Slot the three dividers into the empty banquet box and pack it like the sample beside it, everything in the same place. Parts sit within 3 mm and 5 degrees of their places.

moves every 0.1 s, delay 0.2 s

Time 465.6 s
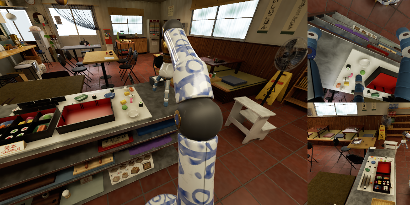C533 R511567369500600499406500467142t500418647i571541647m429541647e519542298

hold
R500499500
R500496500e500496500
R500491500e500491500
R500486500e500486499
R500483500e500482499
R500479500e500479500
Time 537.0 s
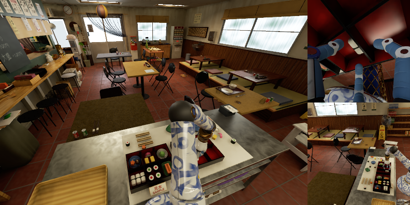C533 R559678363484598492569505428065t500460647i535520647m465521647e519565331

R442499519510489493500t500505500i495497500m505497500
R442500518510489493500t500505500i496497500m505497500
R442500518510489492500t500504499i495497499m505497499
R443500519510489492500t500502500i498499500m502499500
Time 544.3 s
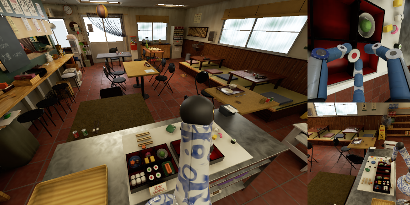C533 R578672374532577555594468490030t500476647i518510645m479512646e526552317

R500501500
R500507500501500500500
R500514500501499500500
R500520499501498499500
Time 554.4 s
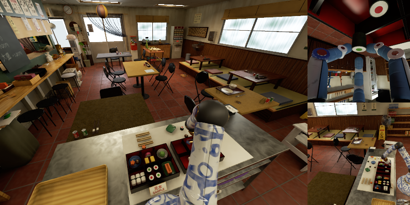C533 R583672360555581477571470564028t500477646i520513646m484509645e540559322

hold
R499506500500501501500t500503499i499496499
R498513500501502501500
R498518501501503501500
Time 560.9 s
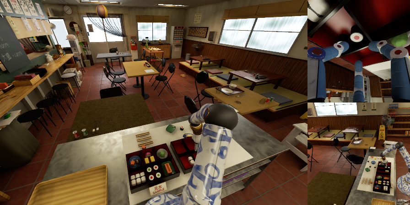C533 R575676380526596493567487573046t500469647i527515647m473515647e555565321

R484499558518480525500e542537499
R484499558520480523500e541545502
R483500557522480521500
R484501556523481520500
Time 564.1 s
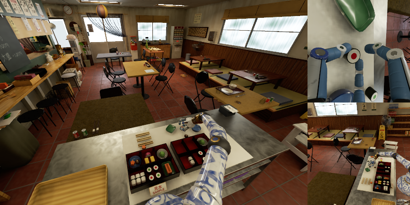C533 R556687439450576541525467591031t500475646i518511645m479513646e571619336

R500491500
R500480498500499499500
R502469490499494497500
R503465479498488494500
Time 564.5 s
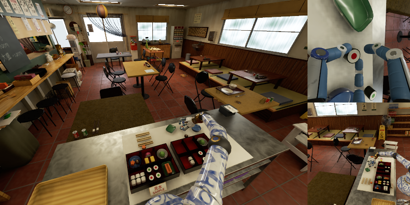C533 R556683438450577541524467591030t500476646i518510645m479513647e572616335

R505472465498479491500e511473486
R508483452497471488500e512476484
R510491446496467488500e512482485
R509495444495465490500e509485487
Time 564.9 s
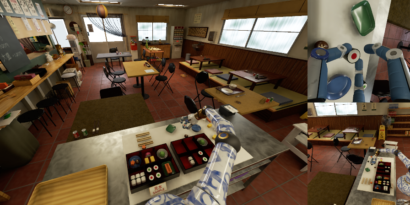C533 R558672427451582528500468595030t500476646i518510645m479513646e575607331

R509497444494464494500
R509498444494463496500
R509499444494463499500
R508499443493463501500
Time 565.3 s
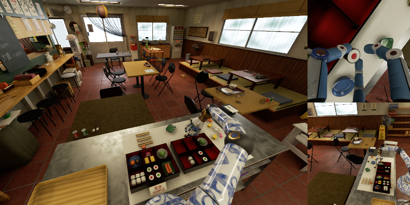C533 R562670403455589500450475583030t500476646i518510645m479513646e580599324

R509499444492464504500
R509499445492464507500e509502490
R509500446492466509500e511505490
R508501450492469510500
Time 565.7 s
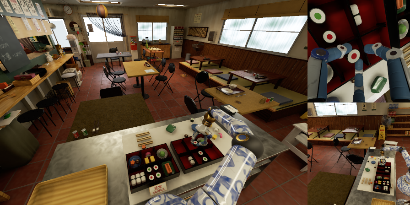C533 R566670378461587470415479549030t500476646i518510645m479512646e583595319

R505505462493477509500
R503508475495485507500
R502506487497492504500
hold
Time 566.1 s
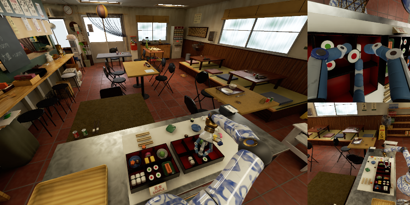C533 R569671358466578447406469514030t500476646i518510645m479512646e588597314

R500501499499499500500
hold
R500501500
R500506501499500499500
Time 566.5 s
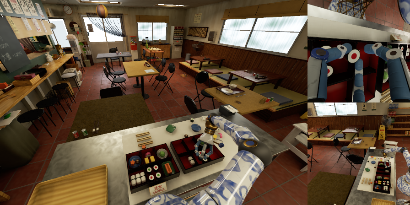C533 R570672357467576445406468512030t500476646i518510645m479512646e588598314

R499513501
R499519500499499499500
R499521500498499498500
R499518500
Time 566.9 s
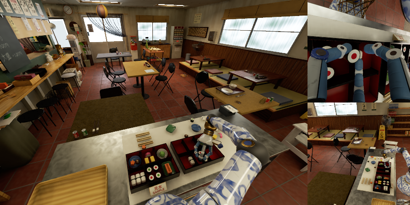C533 R569677357468576443406469512030t500476646i518510645m479512646e587601316

R499514501499499499500
R500510500
R500507500500499499500t500503499i499500500m503496499
hold
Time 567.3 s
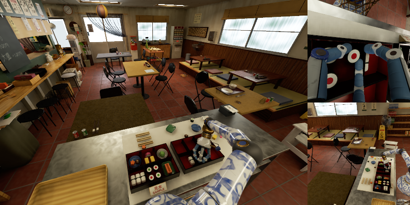C533 R569684357470575441405471511030t500476646i518510645m479512646e586605319

R499501500m502497499
Rt500501500i501500500m501499500
Rt500499500m499501500
Rt500498500i502501500
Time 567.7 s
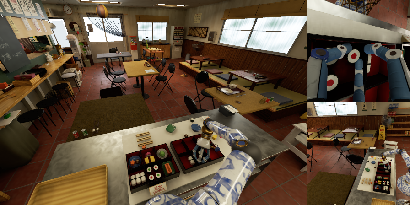C533 R569685357471575441405471511029t500476646i517510645m479512647e586605319

Rt500498500i502501500m498501500
Rt500497500i503502500m497501500
Ri503502500m497502500
Rm497502500
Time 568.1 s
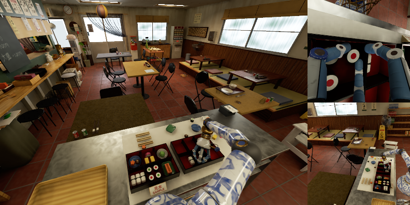C533 R569685357471575441405471511033t500474647i519511645m478513647e586605319

hold
hold
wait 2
R500489499503500499500e504491492
R500478499508500496500e507477482
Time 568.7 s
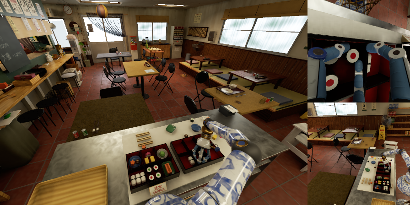C533 R569685357471576441405471511039t500472647i522512645m475514647e586605319

R499473497518500491500
R498473496527500487500i502501501
R498475495530500485500
R498478495529501486500i503502501
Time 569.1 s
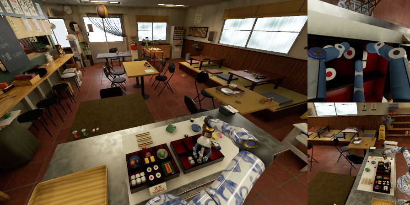C533 R569678357476585452403477507039t500472647i522513645m475515647e589595311

R498483496524500488500t500499500e492461455
R498488497518500492500e492473467
R499494499510500496500e494486482
Rm500499500
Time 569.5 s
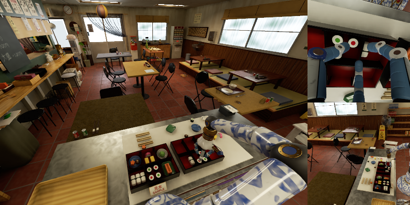C533 R569669357496600491400496501041t500472646i524514646m475515647e587572290

hold
hold
hold
B500496500
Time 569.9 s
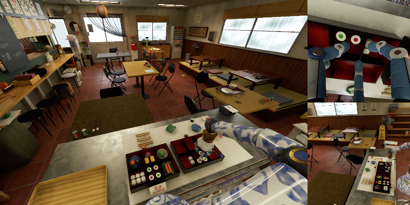C533 R569667356500600500400500501042t500471647i524514646m474514647e585569285

B499490500
B499482500
B498475500
B498469500
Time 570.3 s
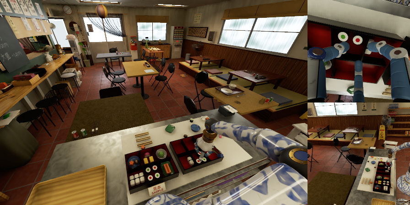C533 R569667356500600500400500501042t500471647i524514646m474514647e585569285

B498464499
B498459499
B497455499
B497452500
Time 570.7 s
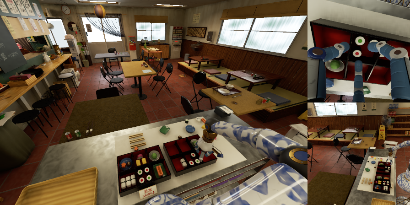C533 R569667356500600500400500501042t500471647i524514646m474514647e586569285

B497451500
B497451500
B497452499
B497454499
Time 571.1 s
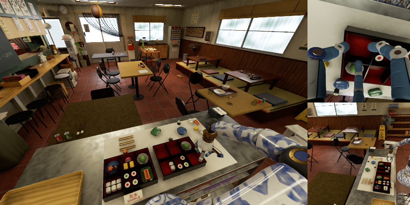C533 R569667356500600500400500501042t500471647i524514646m474514647e585569285

B497458500
B497462500
B498467500
B499473499
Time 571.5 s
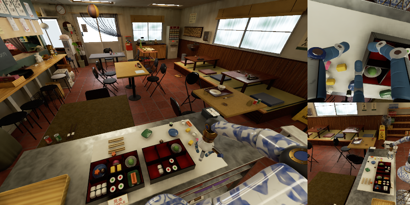C533 R569667356500600500400500501042t500471647i524514646m474514647e583569284

R499499500 B499480500
B499487500
hold
hold
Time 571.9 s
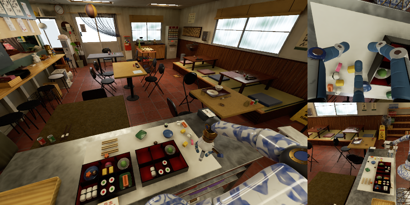C533 R569667356500600500400500501042t500471647i524514646m474514647e585569285

hold
hold
hold
R489501507500502500500t500505500i497498500m505498500
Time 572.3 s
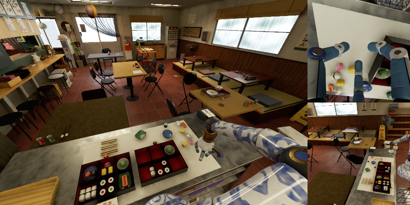C533 R569667356500600500400500501042t500471647i524514646m474514647e585569285

R477503515499504499500t500510500i492495500
R465505523499506498500t500505500m505498500
R457506528499507498500t500505500i496498500m505497500
R452507530499508498500t500503500i497499500m504497500e480506546
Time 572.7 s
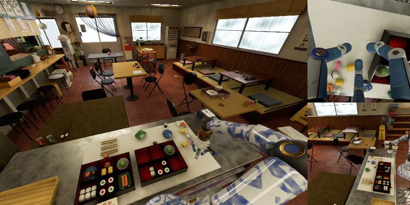C533 R562668361501600499400501505032t500477647i520512646m478513647e584568290

R451507532499509498500t500503499i498499499m503498499e478509546
R451507532500509498500t500504499i495497499m504498498e474510545
R450507531500509497500t500501500i499499500m502499500e470511544
R450507531500508497500t500502499i498498499m504498499e467513542
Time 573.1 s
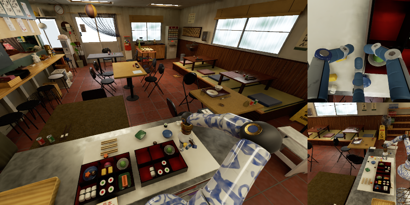C533 R539672375504600496402505519022t500481646i516509646m483510646e572572314

R451507532500508498500t500499501i502501501m500500501e465516540
R451507532500509498500e463519537
R450507531500509498500m498501501e459520535
R450506531500508497500e456522532
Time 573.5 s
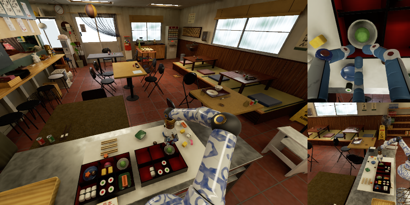C533 R518675389508600494406509532020t500482646i516509646m485509646e557579332

R451506532500508497500e453525529
R451507532501508498500e450527526
R450507532501508498500e446531522
R452507531501508497500e442535517
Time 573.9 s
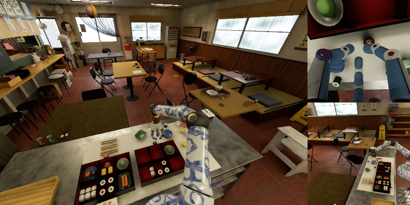C533 R497678402511599492411513543022t500481647i516509646m484509647e536590345

R456506529501508497500
R464505524501506498500
R474504518501504499500
R487502509501502499500
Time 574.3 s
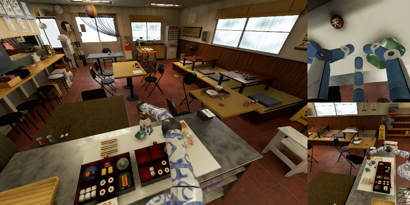C533 R480680412514599490416517552022t500481647i516509646m484509647e516602350

hold
hold
R501500501
hold
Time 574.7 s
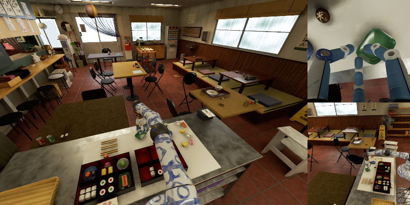C533 R475681416514598490418518554022t500481647i516509646m484509647e502611350

hold
R496512498500501500500
R493524496
R493525495501501500500
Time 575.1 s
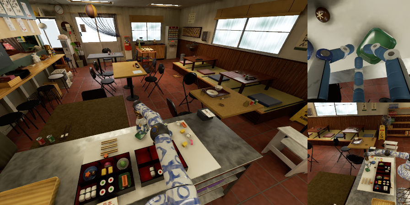C533 R474682416514598490418517554022t500481647i516509646m484509647e502611350

R495518496501501500500
R498509498
hold
hold
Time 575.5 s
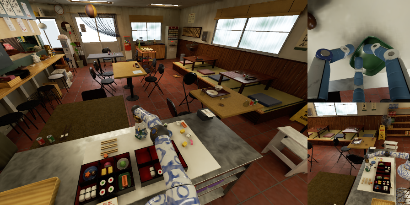C533 R472691414515598491419517556022t500481647i516509646m484509647e502615350

Rt500503500i498499500m502499500
Rt500506500i496498500m504498500
hold
R500500500t500506500i496498500m505497500
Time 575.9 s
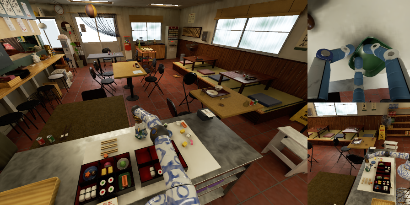C533 R472691414514599491419517556018t500484647i515509647m485509647e502615350

Rt500506500i496497500m505497500
Rt500506500i496497500m505497500
Rt500500499i495497500m505497500
Ri495497499m506496499
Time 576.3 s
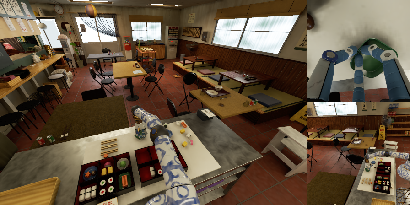C533 R472691414514599491419517556009t500489648i511507647m490507647e502615350

Ri494496499m506495499
Rt500503499i498498499m502498499
Rt500509497i493496496m507495495
Rt500514494i488493492m513492491
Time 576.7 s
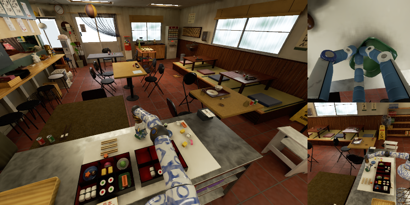C533 R472691414514599491419517556004t500487648i507505647m493505648e502615350

Rt500516492i484490489m516490488
Ri485490489
Rt500516492i485490489m516489489
Rm515490489
hold
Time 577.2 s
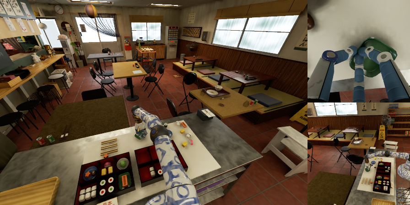C533 R472691414514599491419517556001t500488647i506504646m495504646e502615350

hold
R500490500
R500477500
R501461499
R503451497500499500500
R512455488500495499500e527461497
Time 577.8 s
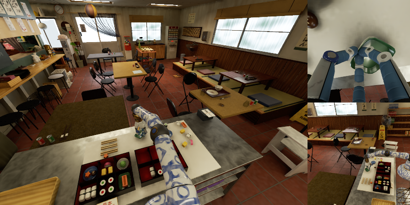C533 R472687414514599491419517556000t500491647i506504646m495504646e502612350

R524467478500490499500
R534477470500486498500
R542488462500483497500
R546495457499481497500e554458477
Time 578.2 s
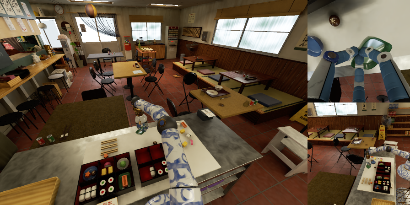C533 R477669409516598493415517550000t500491647i506504646m495504646e514596348

R548498455499480497500e549464474
R547499456498480496500e543467470
R547499456498481496500e537470468
R547499456498481496500e533471465
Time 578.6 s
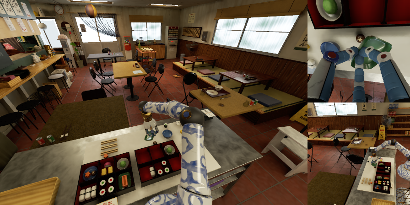C533 R498666390522597500405522522000t500491647i506504646m495504646e540573335

R547499455497480495500e529473462
R546499456497481495500e524475461
R545499458497482495500e520477459
R540499463497484495500e515480462
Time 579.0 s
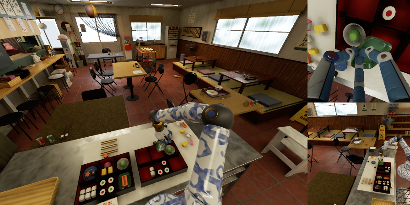C533 R518665372528596506404528493000t500491647i506504646m495504646e553561319

R532500471498487496500e510485469
R520500482498492497500
R509500492
R501499498499499499500
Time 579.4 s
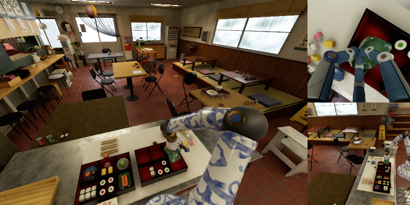C533 R534665358532594510410534473000t500491647i506504646m495504646e557554305

hold
hold
R500508500
R500517500
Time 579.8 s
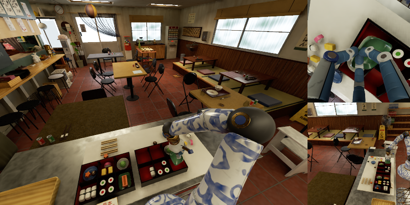C533 R535665357533594510411535471000t500491647i506504646m495504646e557554305

R500524500
R500526499
R500527498e505516518
R500526498501500500500e505517518
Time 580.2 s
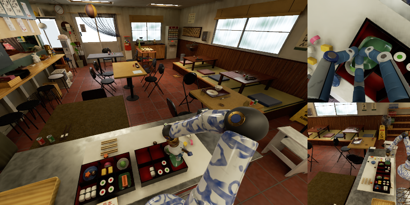C533 R535673357533594509411535471000t500491647i506504646m495504646e558559312

R500522499e504515515
R499518500
R499513499
R500509500
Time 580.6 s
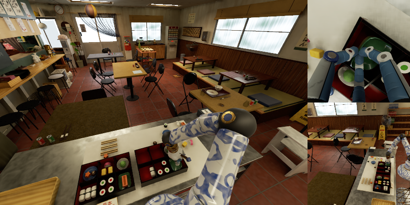C533 R535683356534594510411535471000t500491647i506504646m495504646e560565318

R500505499
R500502500t500515492
Rt500511494i491494493m510493493
Rt500502497i500499498m500499498
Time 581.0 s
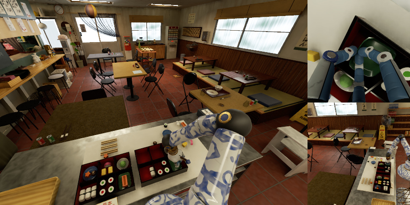C533 R535686356533594510411535471001t500488648i506504646m495504646e560567320

Rt500497499i507503501m492503501
Rt500496499i507504501m492504501
hold
Rt500498500
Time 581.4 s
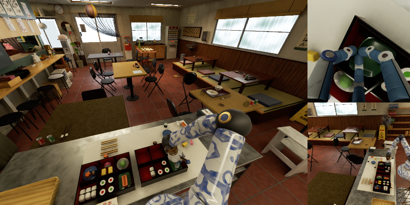C533 R535687356533594510411535471007t500486647i509505646m491505646e560567320

hold
Rt500501500m499500500
Rt500501500
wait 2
R500486500500500501500
R502473500499500504500
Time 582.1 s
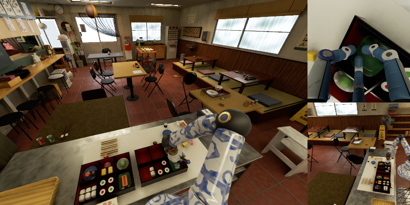C533 R535686356533594510411535471015t500485647i513508646m486508647e560567320

R509472498494500516500e529488458
R516479499491500528500t500497500i503501500m498501500e554507451
R517490501492500528500t500491500i507504500m493504500e554522461
R511501501495500521500t500486500i512507500m488507500
